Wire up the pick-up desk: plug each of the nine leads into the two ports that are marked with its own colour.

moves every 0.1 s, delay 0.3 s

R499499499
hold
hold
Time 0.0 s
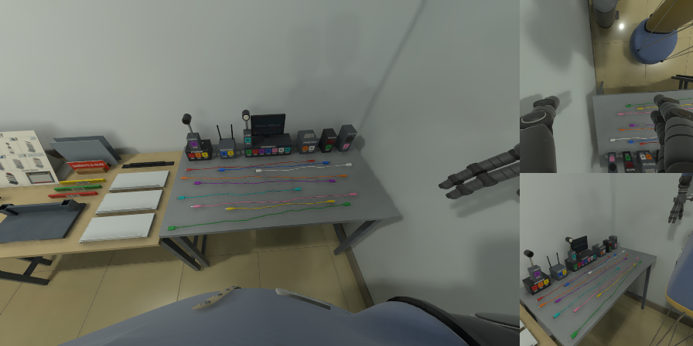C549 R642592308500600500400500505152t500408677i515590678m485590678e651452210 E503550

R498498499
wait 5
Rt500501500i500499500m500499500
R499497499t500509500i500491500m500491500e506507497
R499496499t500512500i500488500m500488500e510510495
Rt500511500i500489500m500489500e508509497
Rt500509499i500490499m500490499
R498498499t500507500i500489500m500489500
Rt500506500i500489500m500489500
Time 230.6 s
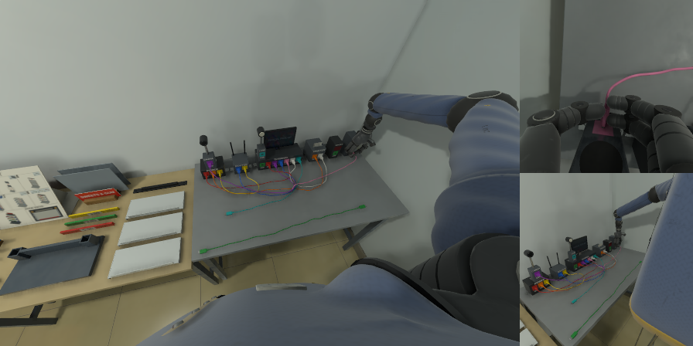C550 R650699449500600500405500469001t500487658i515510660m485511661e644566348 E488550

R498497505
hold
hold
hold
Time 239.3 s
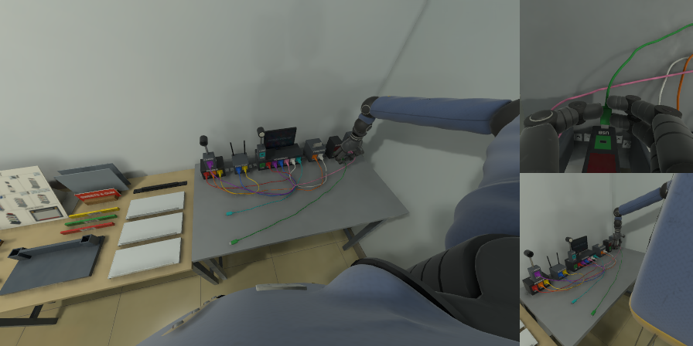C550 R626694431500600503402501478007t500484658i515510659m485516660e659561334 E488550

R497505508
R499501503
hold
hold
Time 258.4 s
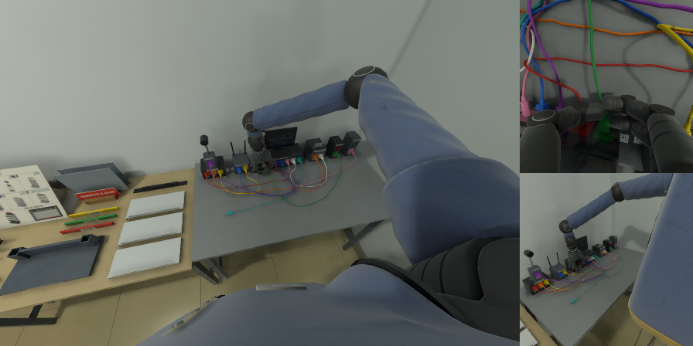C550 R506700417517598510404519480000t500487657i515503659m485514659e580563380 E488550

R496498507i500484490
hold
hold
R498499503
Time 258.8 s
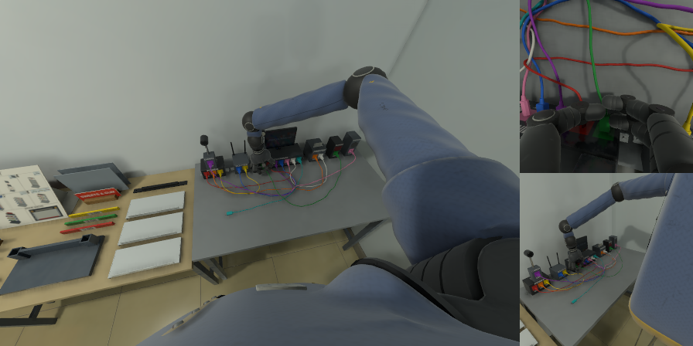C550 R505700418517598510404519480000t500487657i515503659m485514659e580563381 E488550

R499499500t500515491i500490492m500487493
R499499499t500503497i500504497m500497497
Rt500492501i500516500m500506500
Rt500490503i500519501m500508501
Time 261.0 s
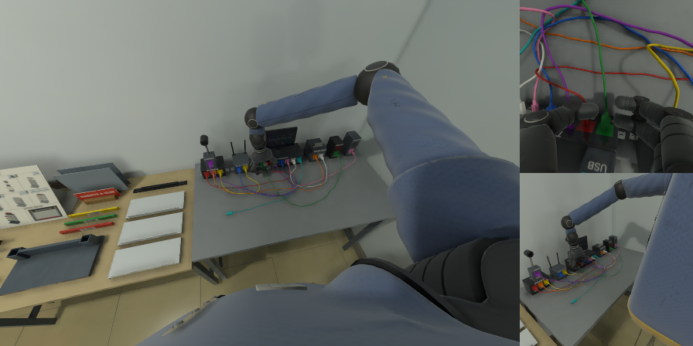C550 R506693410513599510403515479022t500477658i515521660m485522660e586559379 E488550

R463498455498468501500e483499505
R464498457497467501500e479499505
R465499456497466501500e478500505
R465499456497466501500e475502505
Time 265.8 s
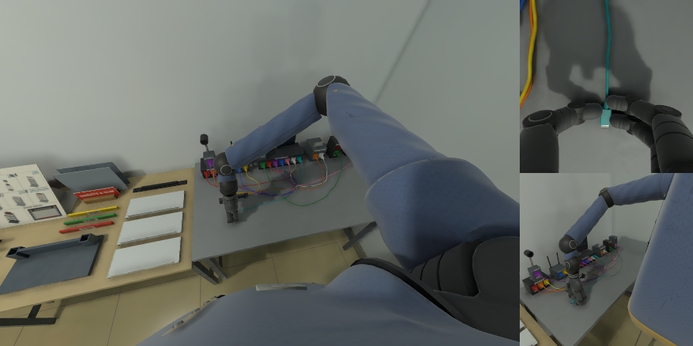C550 R462708352493600503522504403007t500483658i515509659m485516659e557569382 E488550

R519461522500529500500
R525468529500532499500t500521486i500482489m500482490
R530472536500533499500e536481497
R533475539500533499500
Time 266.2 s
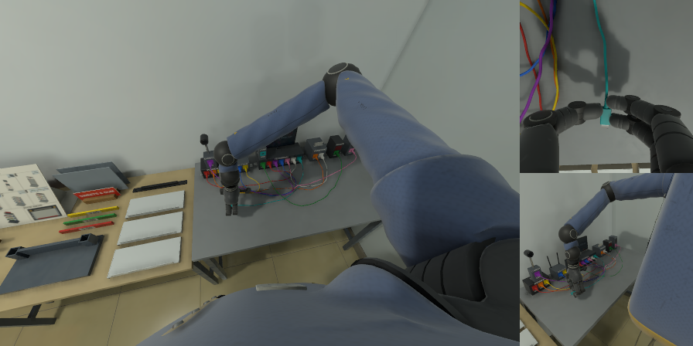C550 R466694356493600504498504400007t500483658i515509660m485515660e563560383 E488550

R535474541500534499500
R536476541500534499500
R535478541500534499500e535489492
R533482540500533500500e531491491
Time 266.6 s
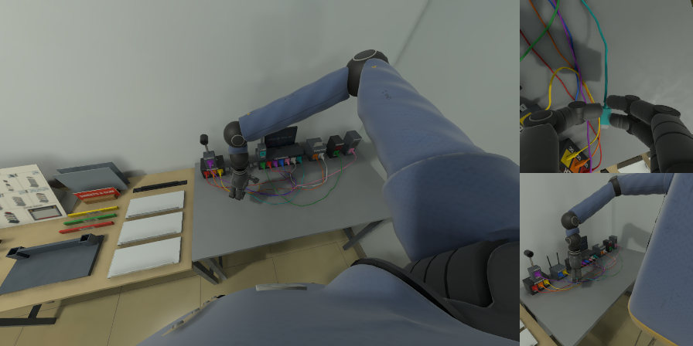C550 R478682370496600507453504412006t500483658i515509660m485515660e578552381 E488550

R535487542500533500500e530496491
R536493544500532499500e526502492
R527495545501526499500e516501495
R517503540501519499500e504506499
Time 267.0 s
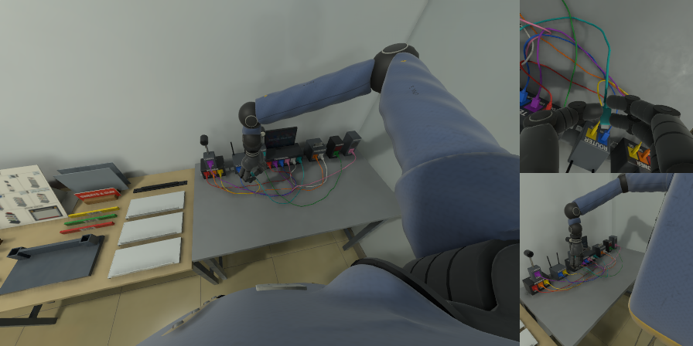C550 R493674388499600507417503445007t500483658i515509660m485515660e593547377 E488550

R506504533500510500500e497505501
R500502527501504500500
R498504517
R497500510
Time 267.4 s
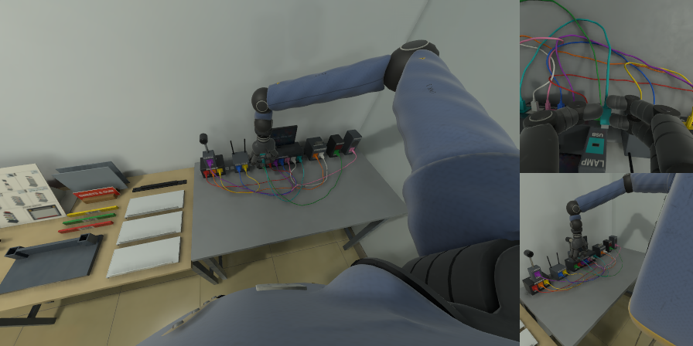C550 R505672406502600506402503480007t500483658i515509660m485515660e600547375 E488550

R499500504
hold
hold
hold
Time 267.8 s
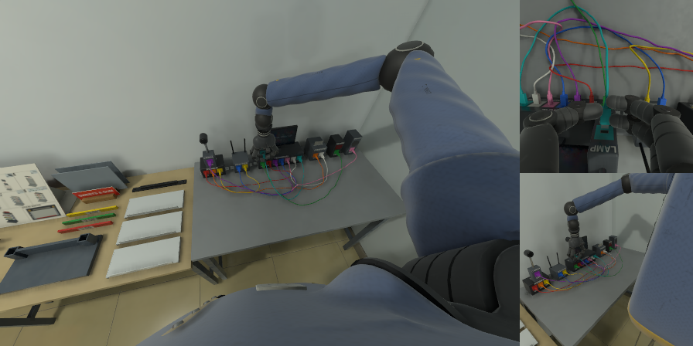C550 R505672414502600506401503484007t500483658i515509660m485515660e598547375 E488550

hold
hold
R498498498
hold
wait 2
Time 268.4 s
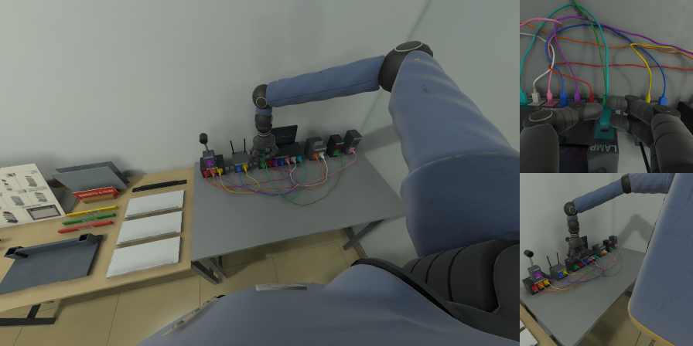C550 R505673415502600507401503483007t500483658i515509660m485515660e597547376 E488550

R500500502499498502500
R500501505499497504500e508503498
R500501506
R498500505
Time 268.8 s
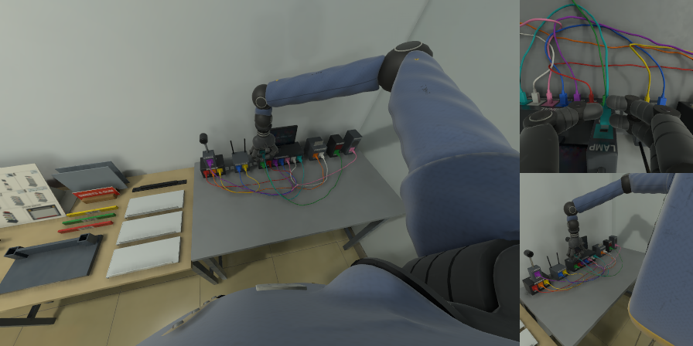C550 R504673415502600507402503483007t500483658i515509660m485515660e597547376 E488550

R497501504
R497496506
R498495507
R497496509
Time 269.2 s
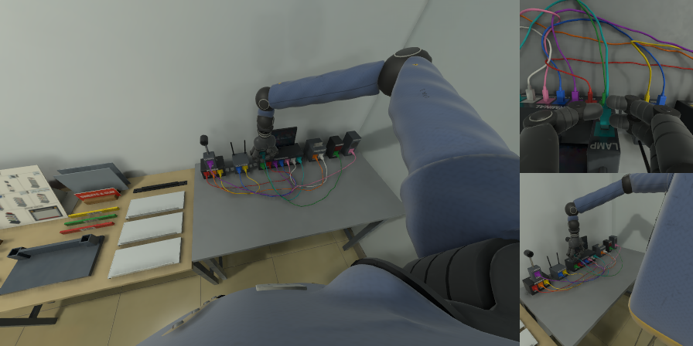C550 R504676417499600506402500481007t500483658i515509660m485515660e599550375 E488550

R497497509
R497497509
hold
hold
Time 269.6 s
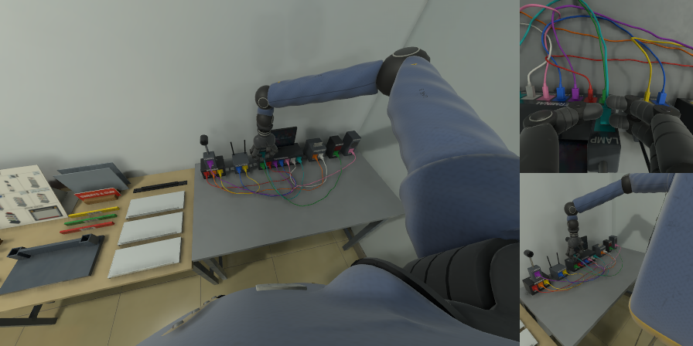C550 R504676420499600506402500480007t500483658i515509660m485515660e598550376 E488550

hold
R498498503t500521487i500482489m500482490
R499498499t500515490i500489492m500487493
Rt500504497i500502497m500498497
R499498499t500495501i500511500m500505500
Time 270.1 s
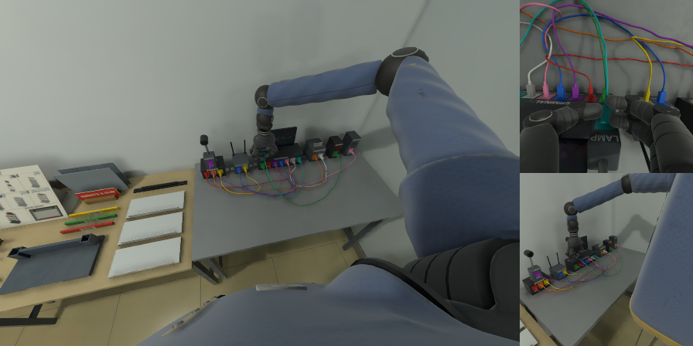C550 R504676421499600506402500480007t500483658i515509660m485515660e597550377 E488550

Rt500494501i500513500m500506500
Rt500493501i500512501m500506501
Ri500505500
Rt500499500m500501500
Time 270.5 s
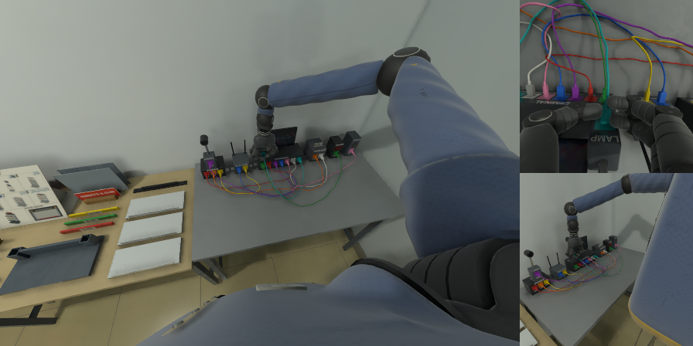C550 R504676420498600506402500480009t500482658i515511659m485517659e598550376 E488550

hold
hold
hold
hold
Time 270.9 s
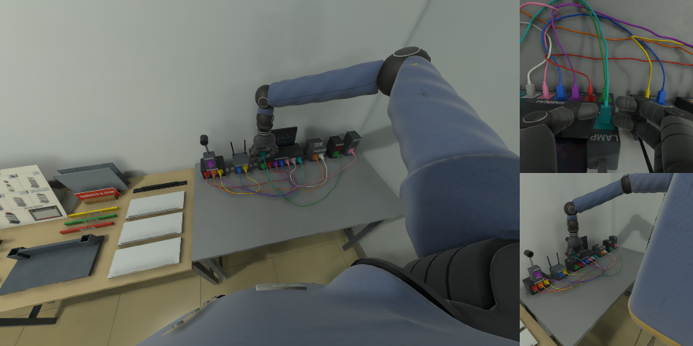C550 R504675420498600506402500481023t500476659i515522660m485522660e598550376 E488550

hold
R500494498
R501488495
R503481484
R505477472e516488494
R506470461e519483492
R508463458e519481491
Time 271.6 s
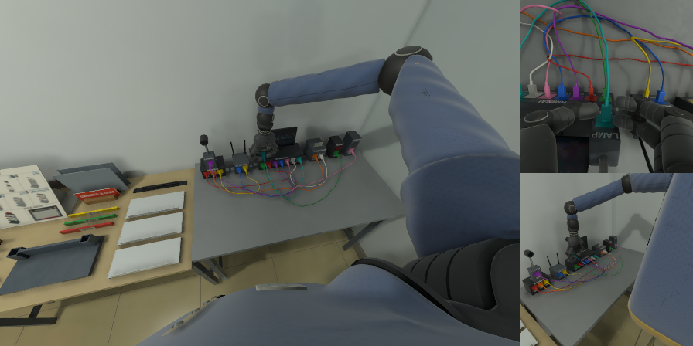C550 R504673419498600506402500481023t500477659i515522660m485522660e599549375 E488550

R507454458e518477490
R507446460498500499500e518472489
R507442462e517470488
R507440463497499499500e517468487
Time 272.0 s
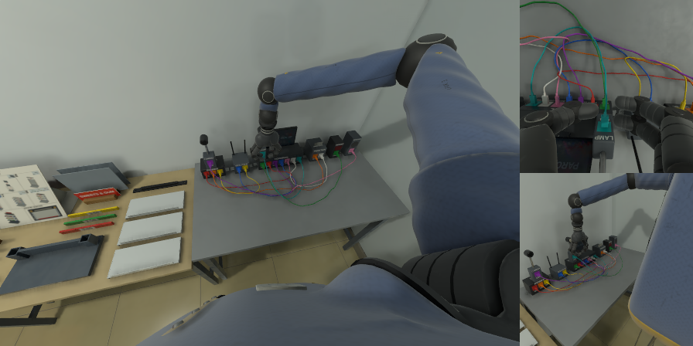C550 R507662405498600507402500481023t500477659i515522660m485522660e607541372 E488550

R506443463e515469487
R505447465e512470487
R504459474e506472489
R502473483498500499500e503471490
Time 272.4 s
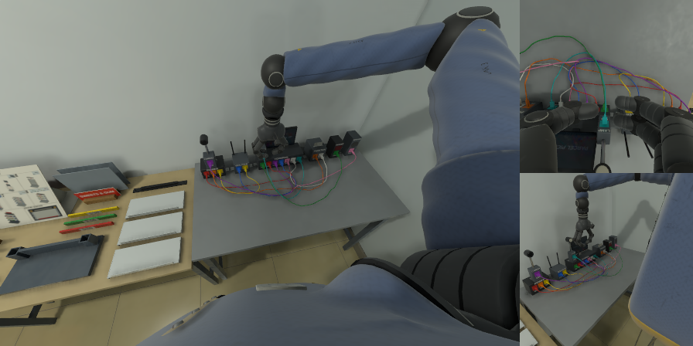C550 R510639390498600506402500480023t500477659i515522660m485522660e614528367 E488550

R501486492e500482494
Re501493497
hold
R499499498
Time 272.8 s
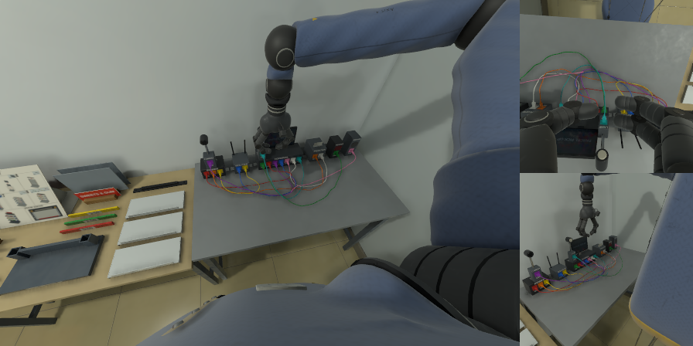C550 R512622379499600505402500480023t500477659i515522660m485522660e617516362 E488550

hold
hold
hold
hold
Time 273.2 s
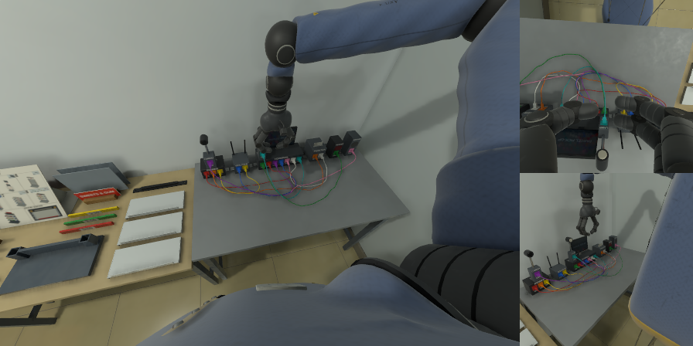C550 R513621378499600503402500480023t500477659i515522660m485522660e617513361 E488550

hold
hold
hold
hold
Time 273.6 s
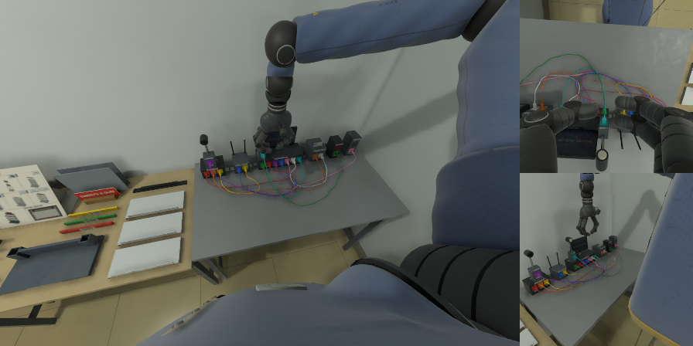C550 R513621378499600503402500480023t500477659i515522660m485522660e617513361 E488550

hold
hold
hold
hold
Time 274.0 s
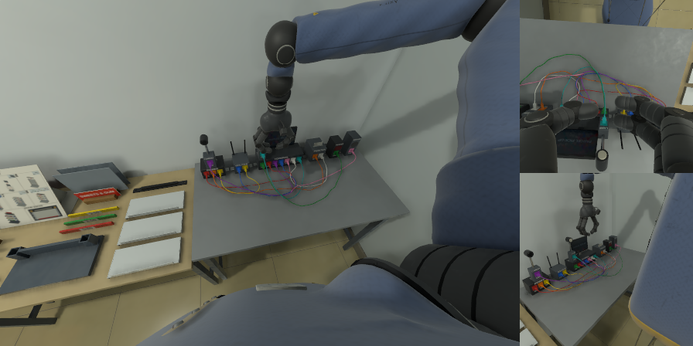C550 R513621378499600503402500480023t500477659i515522660m485522660e617513361 E488550

done
